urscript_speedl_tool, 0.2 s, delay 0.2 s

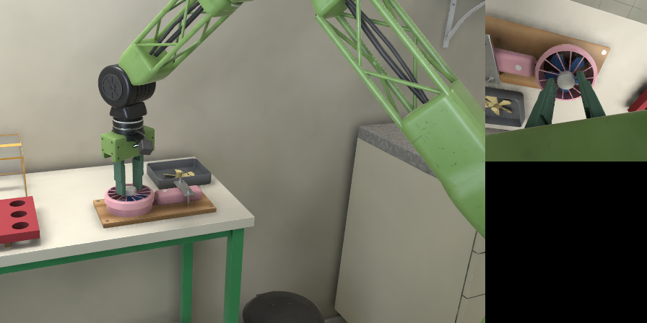R -224 497 1095, 0 100 0, -62 0 -79, 37. Camera 1369, 2 35 94, 100 -5 0

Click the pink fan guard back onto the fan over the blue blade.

speedl(in_tool([0.000, -0.002, -0.168, 0.00, 0.00, 0.00]), a=5)
rq_move(60)
